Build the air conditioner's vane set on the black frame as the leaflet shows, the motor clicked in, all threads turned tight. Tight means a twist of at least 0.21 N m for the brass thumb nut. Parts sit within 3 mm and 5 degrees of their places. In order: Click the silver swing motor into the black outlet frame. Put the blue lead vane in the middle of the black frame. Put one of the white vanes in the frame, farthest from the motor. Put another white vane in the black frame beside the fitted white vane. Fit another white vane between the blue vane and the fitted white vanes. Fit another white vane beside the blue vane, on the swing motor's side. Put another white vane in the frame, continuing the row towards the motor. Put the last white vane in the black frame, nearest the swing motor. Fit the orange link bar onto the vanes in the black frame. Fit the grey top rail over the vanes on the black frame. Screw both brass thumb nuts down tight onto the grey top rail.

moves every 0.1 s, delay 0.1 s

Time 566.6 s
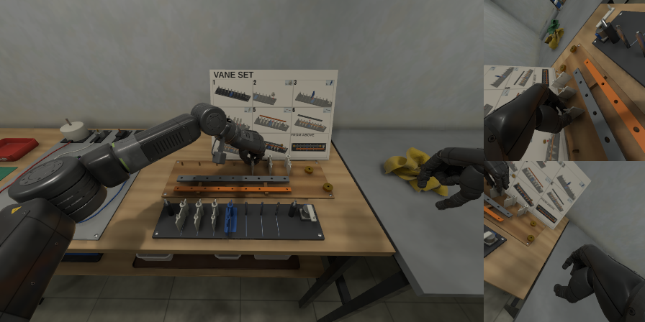C541 R599576310501600500501500600022t515521624i515572625m506543574r490540566l479539559e641557226 L512603363505596526401508491000t515461625i517446626m506456574r490460566l479460559e426566303 E500532

L499498499t501491497i501509496m500500497r500500497l500500498
L499489499t501489496i502510495e500491501
L499477498m500500497l501500497
L499463496i502510496m500500497r500500497
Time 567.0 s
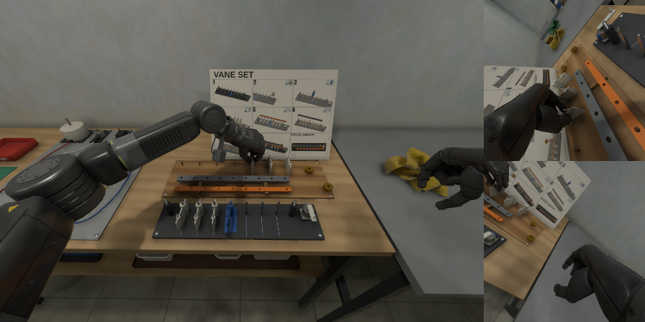C541 R599576310501600500501500600022t515521624i515572625m506543574r490540566l479539559e641557226 L512599363505596526401508491000t515460624i517447625m506456571r490460563l478460557e425563303 E500532

L499458491m500500497l501499498
L496466475i502511496m500500497r500500497l500500498
L494481457e475488492
L492491448m500500497r500499497l500500498e470491489
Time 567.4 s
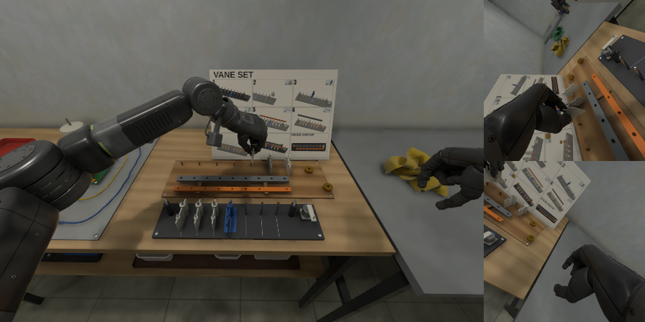C541 R599576310500600500501500600022t515521624i515572625m506543574r490540566l479539559e641557226 L511586353505596527401508491000t515460624i517447625m506456568r490460560l479460554e419556301 E500532

L492497445e472494488
L493499445
L494499446t502490497m500500497r500499498l500499498
L494500450
